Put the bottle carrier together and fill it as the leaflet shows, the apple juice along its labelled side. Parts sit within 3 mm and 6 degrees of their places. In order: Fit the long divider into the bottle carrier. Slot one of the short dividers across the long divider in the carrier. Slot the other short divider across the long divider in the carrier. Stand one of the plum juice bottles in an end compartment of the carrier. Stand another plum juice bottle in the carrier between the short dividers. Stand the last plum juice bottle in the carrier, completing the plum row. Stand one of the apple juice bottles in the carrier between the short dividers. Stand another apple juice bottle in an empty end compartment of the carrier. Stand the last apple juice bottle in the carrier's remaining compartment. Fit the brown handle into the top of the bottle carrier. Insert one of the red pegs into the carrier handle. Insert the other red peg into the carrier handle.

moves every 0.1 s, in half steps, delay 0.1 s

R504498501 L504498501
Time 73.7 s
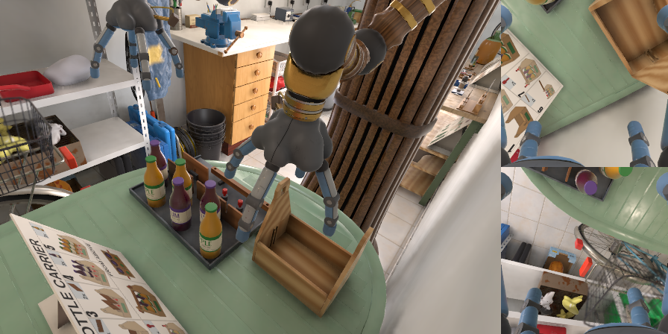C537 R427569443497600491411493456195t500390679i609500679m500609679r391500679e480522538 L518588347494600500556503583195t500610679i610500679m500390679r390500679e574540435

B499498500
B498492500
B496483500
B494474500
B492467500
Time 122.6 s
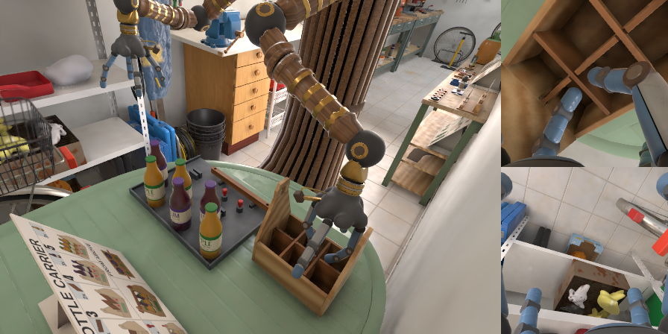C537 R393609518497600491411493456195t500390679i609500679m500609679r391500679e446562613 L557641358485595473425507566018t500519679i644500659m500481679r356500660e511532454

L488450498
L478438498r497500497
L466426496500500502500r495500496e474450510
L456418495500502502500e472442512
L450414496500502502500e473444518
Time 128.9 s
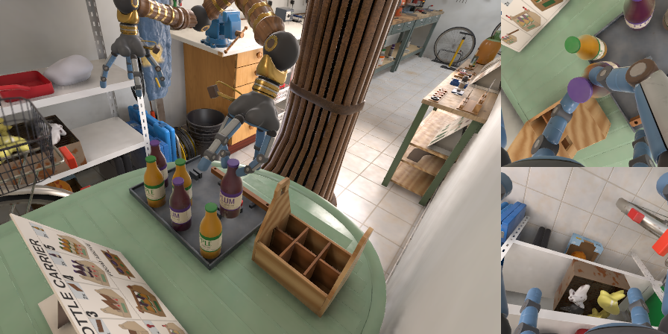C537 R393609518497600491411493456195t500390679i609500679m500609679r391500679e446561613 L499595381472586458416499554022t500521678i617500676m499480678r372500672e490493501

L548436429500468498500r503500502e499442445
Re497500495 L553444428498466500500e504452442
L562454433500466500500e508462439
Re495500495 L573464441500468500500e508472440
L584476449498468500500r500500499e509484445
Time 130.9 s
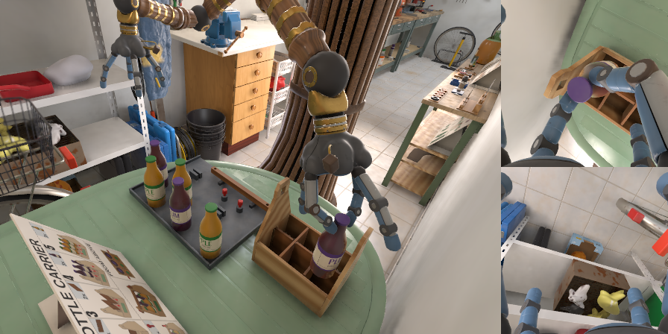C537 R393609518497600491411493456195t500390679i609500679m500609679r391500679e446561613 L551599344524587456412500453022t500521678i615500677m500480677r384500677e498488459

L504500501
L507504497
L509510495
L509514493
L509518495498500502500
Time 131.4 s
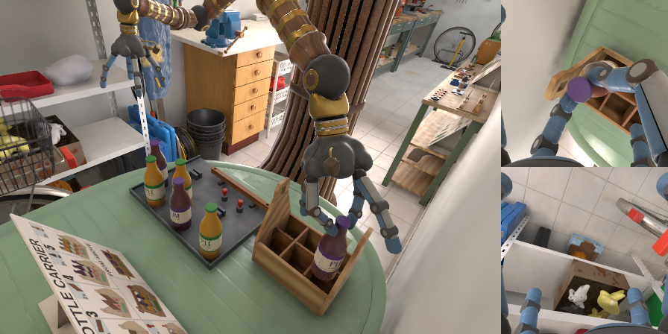C537 R393609518497600491411493456195t500390679i609500679m500609679r391500679e446561613 L552601343524587456411501454022t500521678i615500677m500480677r384500677e499490458

L507524497e506516487
L504530499
L502536500
L502544502
L504546503m502527483
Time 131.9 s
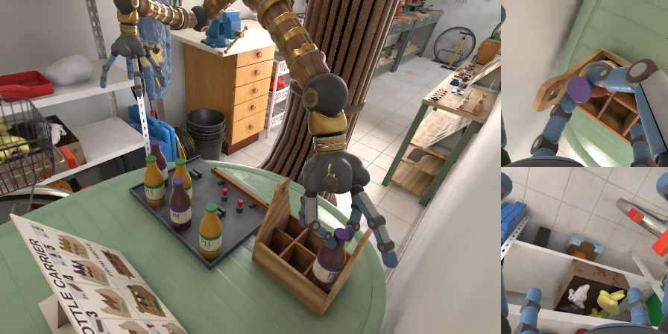C537 R393609518497600491411493456195t500390679i609500679m500609679r391500679e446562613 L553610342523586455412500453022t500521678i615500677m500480677r384500677e500497455

L504542503
L502536502e510528488
L502526502
L504516503
L504508503
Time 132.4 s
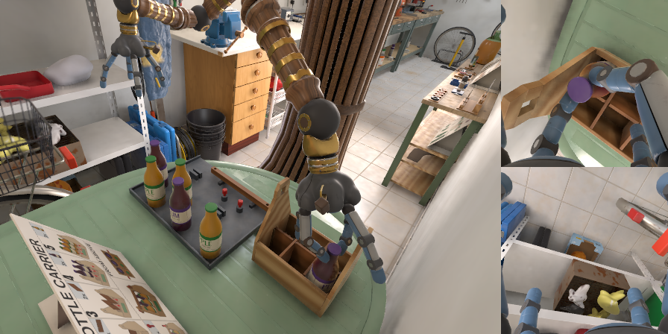C537 R393609518497600491411493456195t500390679i609500679m500609679r391500679e446561613 L553621342523586455411500453022t500521678i615500677m500480677r384500677e502504454

L502502502
L502500502
L504500503
L506500503
L506500503
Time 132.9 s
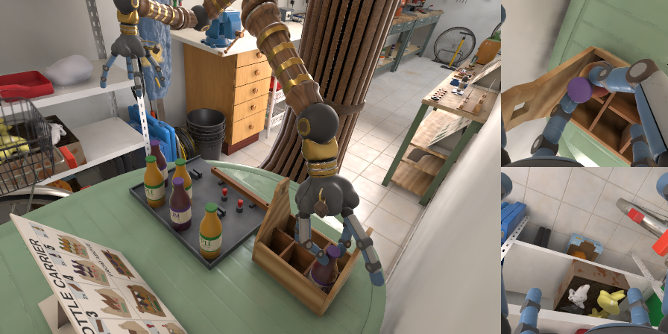C537 R393609518497600491411493456195t500390679i609500679m500609679r391500679e446561613 L553622342523586455412499453022t500521678i615500677m500480677r384500677e502505454

L506500503
hold
hold
L504500501
L502496500
hold
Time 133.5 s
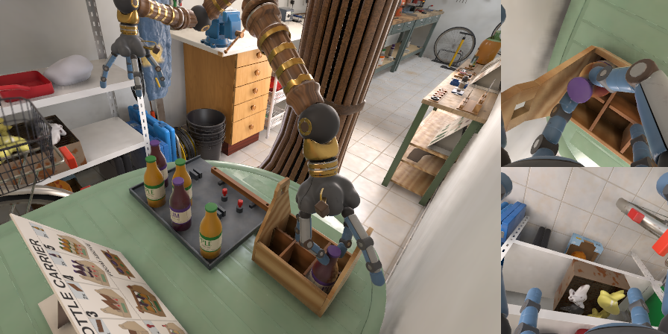C537 R393609518497600491411493456195t500390679i609500679m500609679r391500679e446561613 L553622342523586455411499454022t500521678i615500677m500480677r384500677e502505454

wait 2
L504500503t499483490m502523486
Lt500493496m501510495
Lt500501500m500499500
Lt500501500
Lt500501500m500498500
Lt500502500m500498500
Lt500504500i502500499m500495500r498500499
Lt500507500i515500492m500493500r485500492
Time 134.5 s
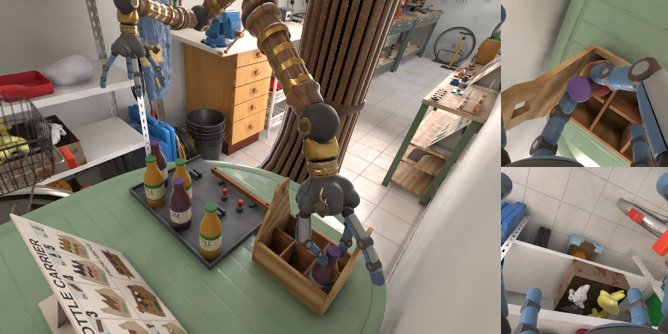C537 R393609518497600491411493456195t500390679i609500679m500609679r391500679e446561613 L553622342523586455411499453028t500525678i615500677m500477678r384500677e502505454

Lt500505501i521500489m500494501r479500489
Li517500490r483500490
Li516500489m500498501r485500489
L504488501i510500492r494500495
L504476501i509500493
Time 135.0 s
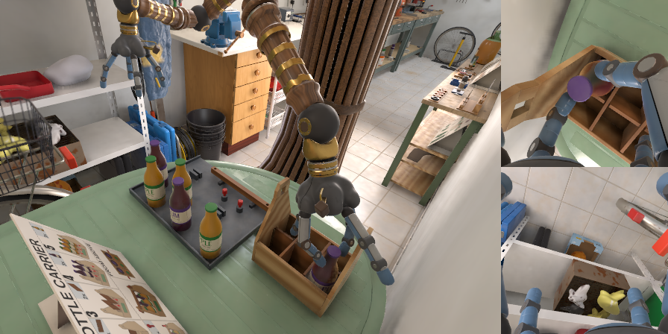C537 R393609518497600491411493456195t500390679i609500679m500609679r391500679e446561613 L553622342523586455411500453041t500530679i639500663m500470679r364500666e502505455

L501466504500504500500
L500458510500508500500i502500498r495500496
L496456526502516500500r495500496
L489456541502526500500r495500496
L482454550500532500500i503500497r495500496
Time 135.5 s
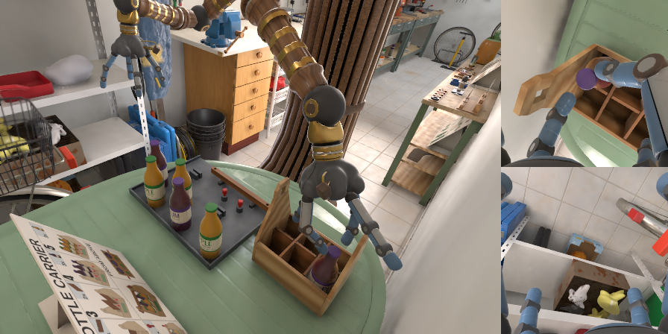C537 R393609518497600491411493456195t500390679i609500679m500609679r391500679e446561613 L552612346519587454407500463041t500531679i643500660m500470679r358500661e498500462

L475456555500536500500
L465458553500538500500e481502566
L457462552500538500500r498500498
L443468549502538500500
L428474543502538500500
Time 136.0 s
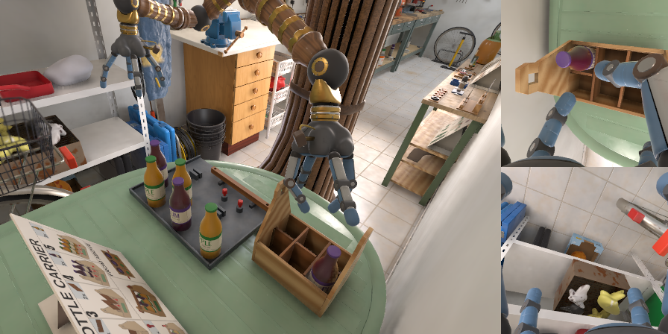C537 R393609518497600491411493456195t500390679i609500679m500609679r391500679e446561613 L541600361502586450400500497041t500530679i643500660m500470679r356500659e493501483

L415484535500536500500
L406494531500536500500
L400502528502534500500e497504540
L400510528502532502500e498504538
L402518530500530502500e500510536
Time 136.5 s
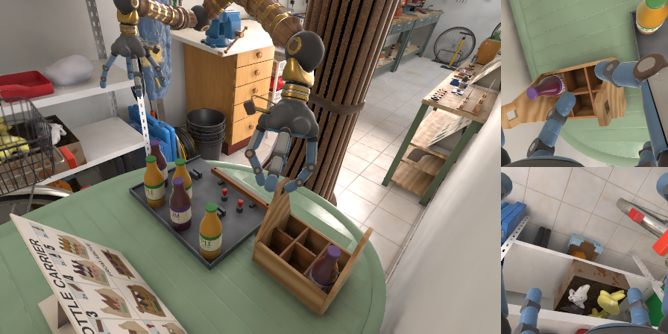C537 R393609518497600491411493456195t500390679i609500679m500609679r391500679e446561613 L515597371485587452405501531041t500530679i643500660m500470679r356500659e491502497

L403522533500530500500e502516535
L405524537502530500500e503518533
L406528539502528502500e503518529
L408532539500526502500e504518527
L409530537500526502500
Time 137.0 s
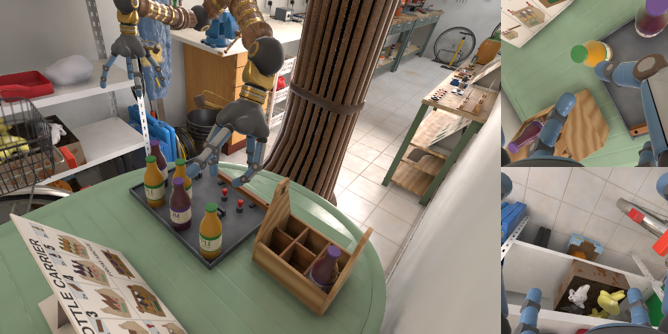C537 R393609518497600491411493456195t500390679i609500679m500609679r391500679e446561613 L487605381473587459417501556041t500530679i643500660m500470679r356500659e492506507

L413530538500526502500
L419528533500524502500
L439520526500520502500
L463512516500512502500
L485506508502506500500
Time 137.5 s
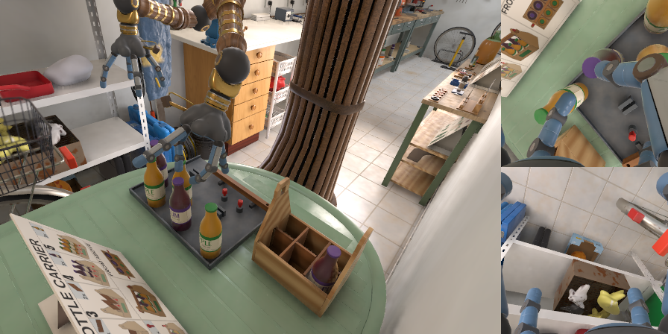C537 R393609518497600491411493456195t500390679i609500679m500609679r391500679e446561613 L465612391464587465431501572041t500530679i643500660m500470679r356500659e494512512

hold
L504498499500500502500
hold
hold
hold
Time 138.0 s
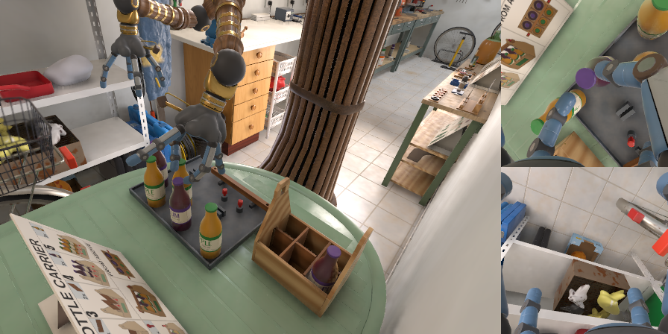C537 R393609518497600491411493456195t500390679i609500679m500609679r391500679e446561613 L464613391464587466432500573041t500530679i643500660m500470679r356500659e494512512

hold
hold
L504498499
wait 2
L499510496
L495520493
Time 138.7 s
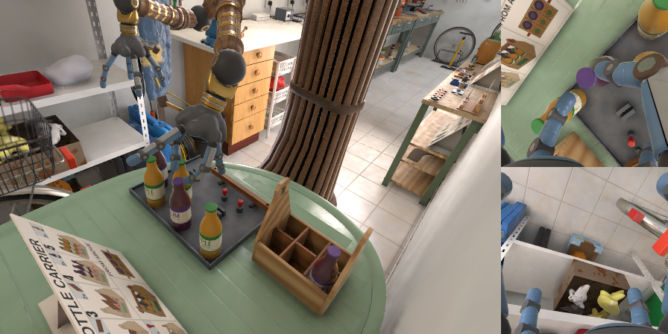C537 R393609518497600491411493456195t500390679i609500679m500609679r391500679e446561613 L463613391464587466432500573041t500530679i643500660m500470679r356500659e494512511

L495528493e502514478
L497530495
L500528498
L502522502
L504510501
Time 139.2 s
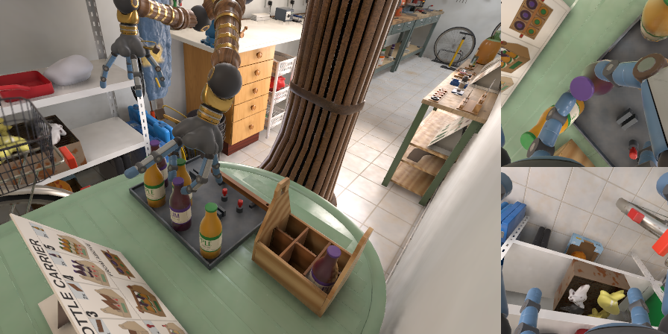C537 R393609518497600491411493456195t500390679i609500679m500609679r391500679e446561613 L462621390464587466432500573041t500530679i643500660m500470679r356500659e495517509

L504502501
hold
hold
Lt500497500i503500497m500503500r498500498
Lt500491500m500508500
Lt500487500m500512500
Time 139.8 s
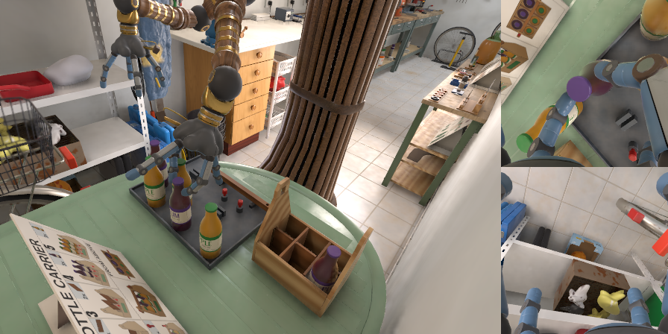C537 R393609518497600491411493456195t500390679i609500679m500609679r391500679e446561613 L462622390464587466432500573035t500527679i643500660m500472679r356500660e495517509

Lt500488500i503500497m500513500
Lt500497498i503500497m500505497r498500498
Lt500491492i500500499m500516489r501500500
L502500498t500483487i497500503m500526481r504500503
L502492498t500480487i494500505m501528481r507500505
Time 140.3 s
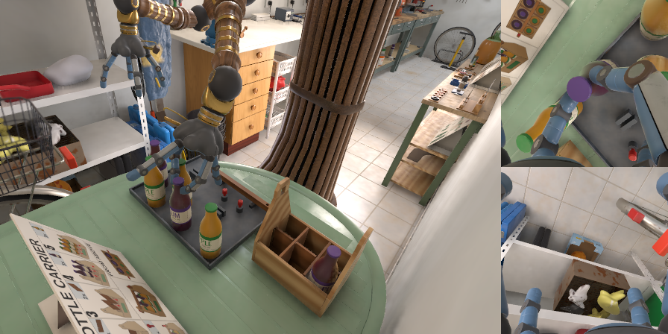C537 R393609518497600491411493456195t500390679i609500679m500609679r391500679e446561613 L462622390464587466432500573023t500521678i639500664m499479678r362500664e495517509

L504484501t500480488i494500505m502527483r506500504
L510472502t500479488i493500505r504500503
L520460501500498502500i494500504
L536446502500496500500i496500503m503527483r499500499
L551438500500494500500i495500503e491460505
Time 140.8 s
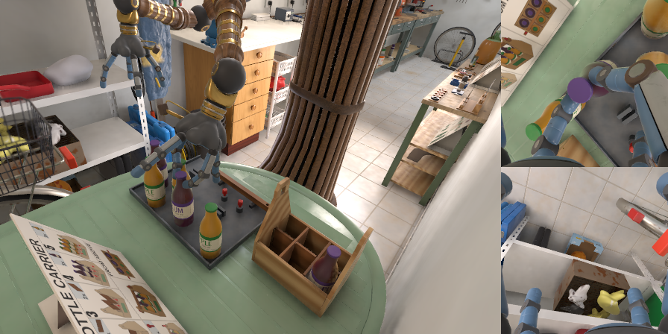C537 R393609518497600491411493456195t500390679i609500679m500609679r391500679e446561613 L466614390464586465431500572022t500521678i631500670m498479677r371500671e494513511

L565430499500492500500
L574426496502490500500i498500501m504527483
L579426489502488500500i497500501
L580430481500488500500i496500502
L580434469500488498500
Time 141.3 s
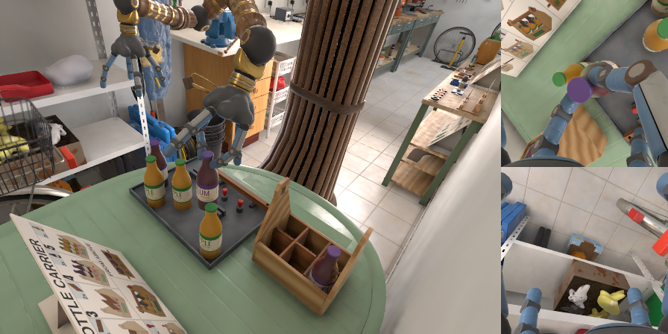C537 R393609518497600491411493456195t500390679i609500679m500609679r391500679e446561613 L485595387466586462424500566022t500521678i624500673m499479677r376500674e492502512

L578438456500488498500i495500503r495500497e494468450
L577446442500486500500e494470436
L574454435502486500500e498480425
L575460429500486500500e501482423
L575468429500486500500e505490420
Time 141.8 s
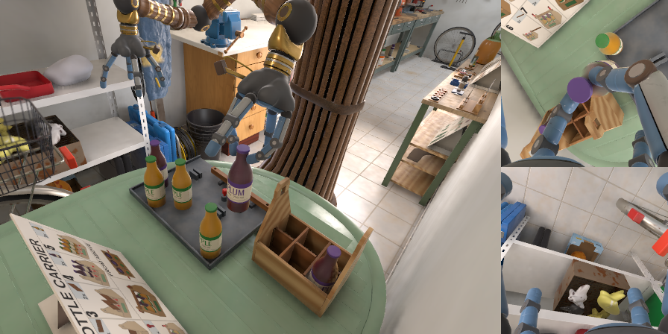C537 R393609518497600491411493456195t500390679i609500679m500609679r391500679e446561613 L505581371472587459417500556022t500521678i619500676m499479677r371500671e491495495

L580482436500486500500e509502422
L584496445498484500500e512506427
L586518458498482500500e512518441
L584538471500482500500e515534448
L576554482500482500500e515544460
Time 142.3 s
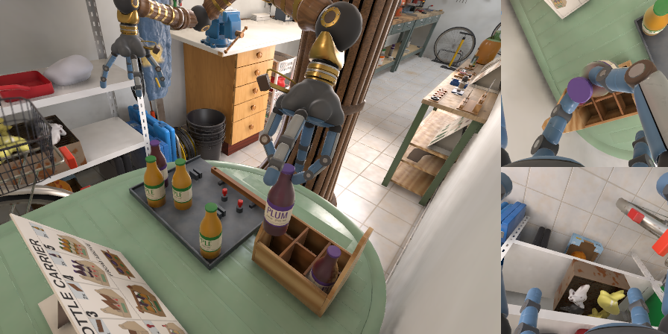C537 R393609518497600491411493456195t500390679i609500679m500609679r391500679e446561613 L528584357479587455409499542022t500521678i619500676m499479677r371500671e494499477

L566560491498482500500e512542474
L551554496498484500500
L538540500498488500500
L524526502
L514512502500496500500
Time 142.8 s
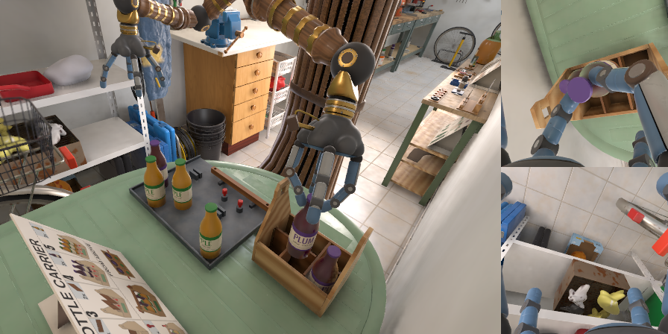C537 R393609518497600491411493456195t500390679i609500679m500609679r391500679e446561613 L540598355484586452405500531022t500521678i619500676m499479677r371500671e496508472

hold
L504498501t499479487i500500499m504527483
hold
hold
L504500501t499479487i497500501m504527483
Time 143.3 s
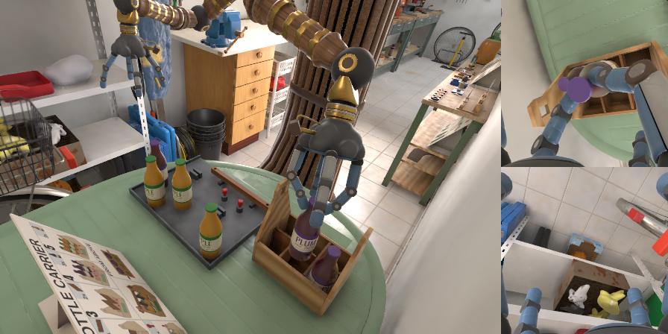C537 R393609518497600491411493456195t500390679i609500679m500609679r391500679e446561613 L541599355485586452404500530022t500521678i619500676m499479677r371500671e496508472

L504504499
L505510497
L505516497500502500500
L504522499
L502526500
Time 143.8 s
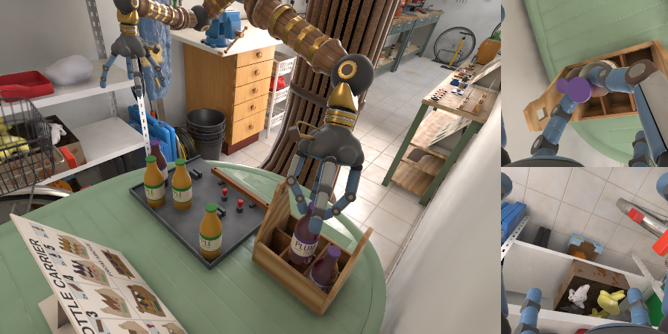C537 R393609518497600491411493456195t500390679i609500679m500609679r391500679e446561613 L541603354485587452405500530022t500521678i616500677m499479677r371500671e497512471

L502532500
L504538501
L504542503e509524493
L504544503e509524495
L502540500
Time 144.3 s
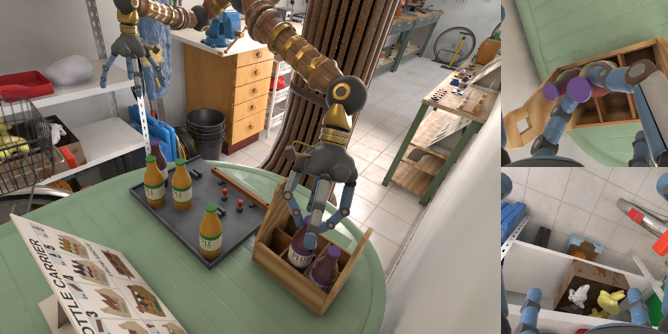C537 R393609518497600491411493456195t500390679i609500679m500609679r391500679e446561613 L541615354485587452405500530022t500521678i616500677m500479677r371500671e499518470

L502534500
L502524502
L504516503
L504508503
L502502500
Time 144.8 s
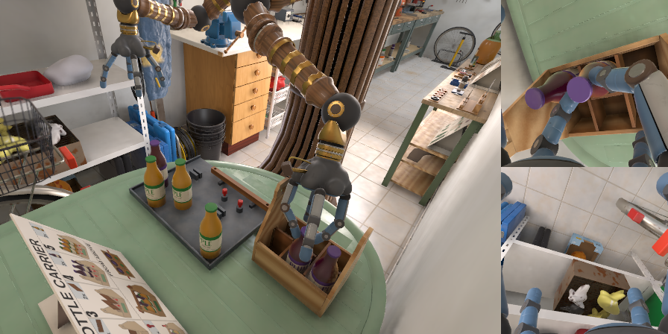C537 R393609518497600491411493456195t500390679i609500679m500609679r391500679e446561613 L541622354485586452405500530022t500521678i616500677m500479677r371500671e501523470

L502500500
L504500501t499479487m504526484
hold
hold
L502500500
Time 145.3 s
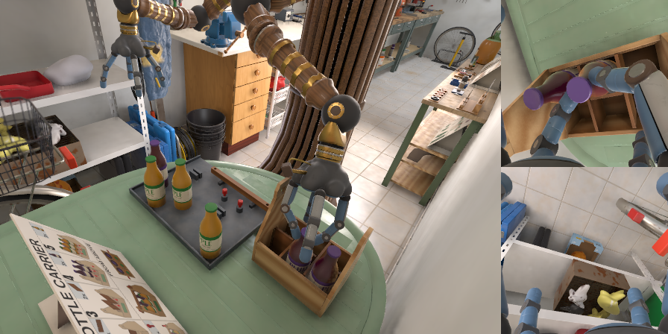C537 R393609518497600491411493456195t500390679i609500679m500609679r391500679e446561613 L541622354485586452405500530022t500520678i616500677m500479678r371500671e501524470

hold
L502502500t499484491m502521488
Lt500495497m501507496
Lt500501500m499500500
Lt500502500m500499500
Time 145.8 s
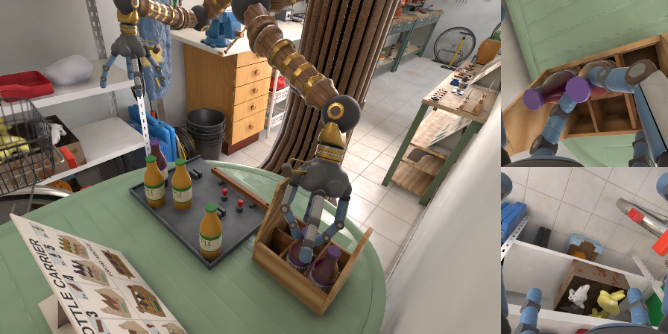C537 R393609518497600491411493456195t500390679i609500679m500609679r391500679e446561613 L541622354485586452405500530024t500521678i616500677m501477678r371500671e501524470

Lt500502500m500499500
Lt500502500m500498500
Lt500506500i505500497m499495499r497500498
Lt500506501i516500491m499493500r492500494
Lt500505501i517500490r489500492
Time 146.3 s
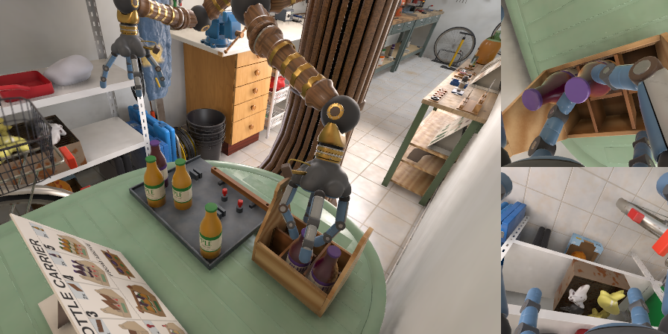C537 R393609518497600491411493456195t500390679i609500679m500609679r391500679e446561613 L541623354485586452405500530036t500528678i621500674m500472678r369500669e501524470

Li521500487m500497501r492500494
L502496500t500502500i515500490r494500495
L502486500i511500492r495500496
L502474500r495500496
L502462502i503500497
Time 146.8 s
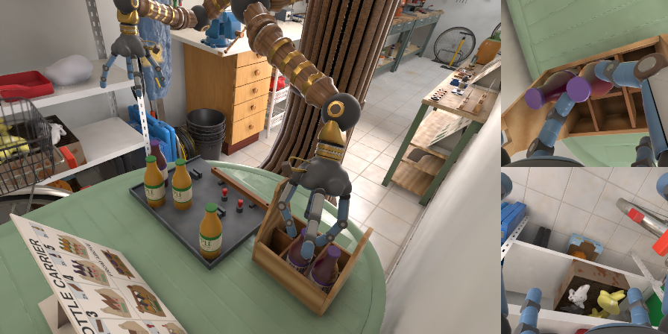C537 R393609518497600491411493456195t500390679i609500679m500609679r391500679e446561613 L541620354484586452405500530042t500531679i644500659m500469679r360500663e501522470

L497454506500502500500r495500495
L484442513500506500500r496500496e484460513
L472430524500512500500r496500496e480454525
L457430537500518502500r497500497e479462541
L445438550498520502500e479464555
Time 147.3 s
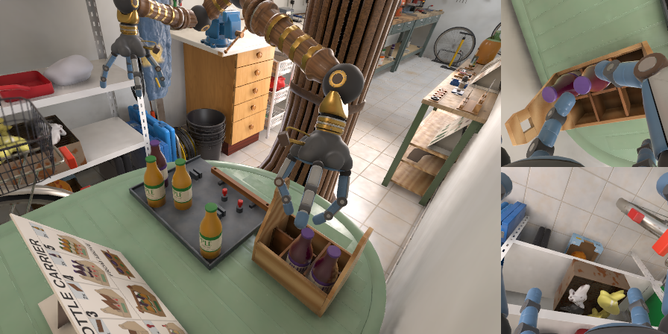C537 R393609518497600491411493456195t500390679i609500679m500609679r391500679e446561613 L534603360480586453408500539042t500531679i646500658m500469679r359500662e496512477

L436452556498520502500
L429466561500522502500r497500497
L425482560500522502500r497500497
L423494560500520502500r497500497
L423502562500520502500r497500497e496494570
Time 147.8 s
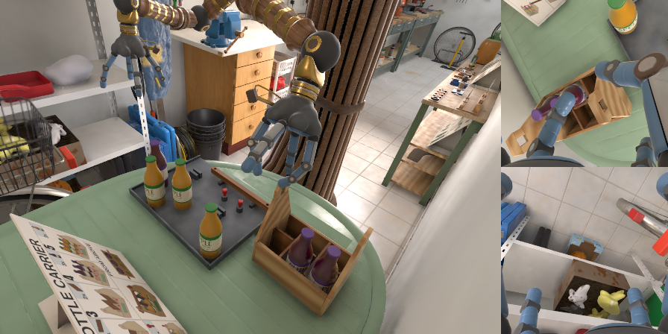C537 R393609518497600491411493456195t500390679i609500679m500609679r391500679e446561613 L513595377470585456417500556042t500531679i646500658m500469679r362500664e492507498

L423508562498520502500r496500496e498492571
L423514560498518502500e503500567
L421516560500518502500r494500495e506506562
L423516560500518502500e507502558
L423518560500518502500
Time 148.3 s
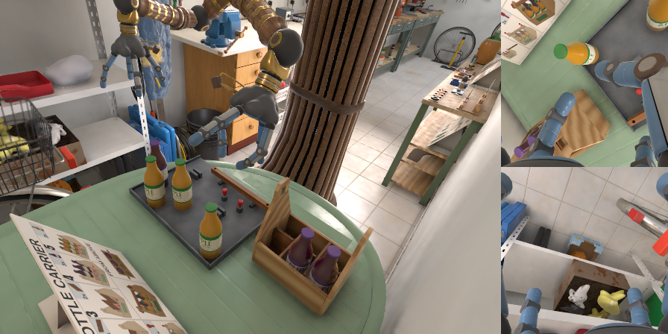C537 R393609518497600491411493456195t500390679i609500679m500609679r391500679e446561613 L491599394462584461429500570042t500531679i646500658m500469679r362500664e493507517

L423518560500518502500r495500496
L423520558500518502500r495500496
L421520558500518502500r495500496
L421520558500518502500r495500496e510504538
L421520558500518502500e509502532
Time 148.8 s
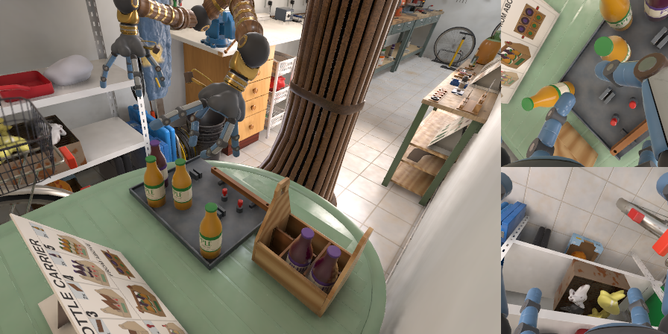C537 R393609518497600491411493456195t500390679i609500679m500609679r391500679e446561613 L468605411455583468442500581042t500531679i646500658m500469679r356500659e497509531

L421520558498518502500e511506532
L422520556499518504500r498500498e510510526
L422520556499518504500e509510520
L428520553500516502500
L435516548500514502500
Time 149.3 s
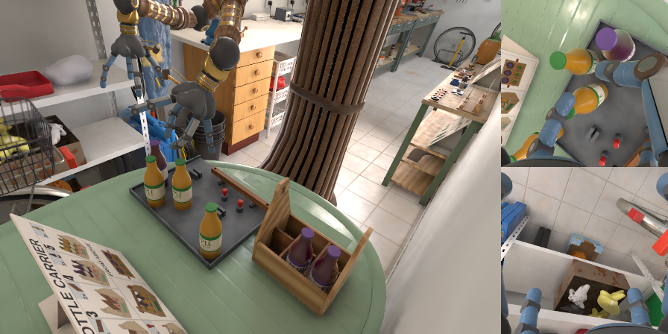C537 R393609518497600491411493456195t500390679i609500679m500609679r391500679e446561613 L446611428449582475456500590042t500531679i646500658m500469679r356500659e500510539

L454512533500510502500
L472506520500508502500
L490502509
L500500502
hold
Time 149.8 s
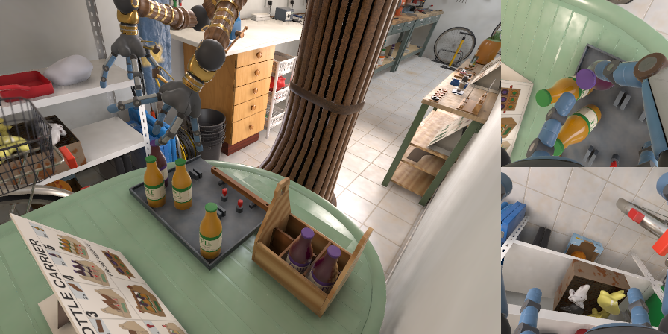C537 R393609518497600491411493456195t500390679i609500679m500609679r391500679e446561613 L438613433447582478462500592042t500531679i646500658m500469679r356500659e501512540

hold
L499508496
L493520493
L493528493
L497530495
L500526498
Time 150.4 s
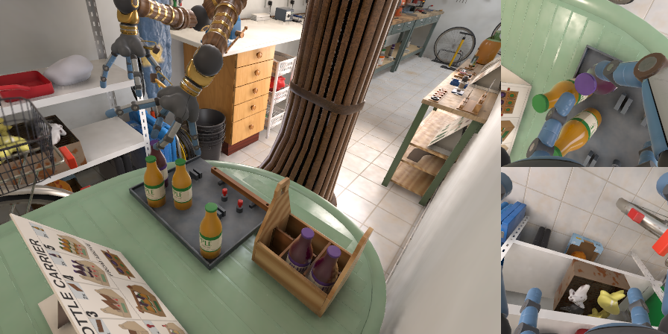C537 R393609518497600491411493456195t500390679i609500679m500609679r391500679e446561613 L436618432447582478462500592042t500531679i646500658m500469679r356500659e501516538

L502520500
L504510501e499504494
hold
L502498500
hold
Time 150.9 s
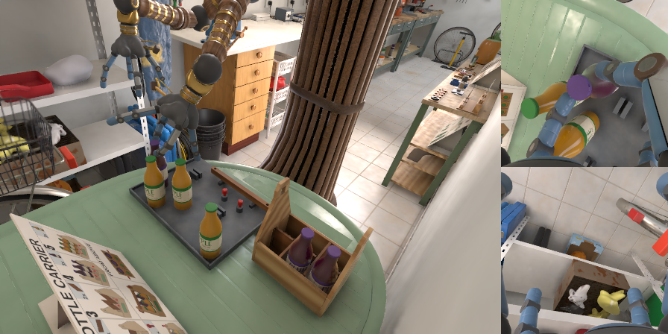C537 R393609518497600491411493456195t500390679i609500679m500609679r391500679e446561613 L436622432447582478461500592042t500531679i646500658m500469679r356500659e501518537

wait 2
Lt500495500m500505500r498500498
Lt500489500m500511500
Lt500488500m500512500
Lt500489500m500512500
Lt500496497i498500502m500508495r499500499
Lt500488491i494500505m499520486r502500501
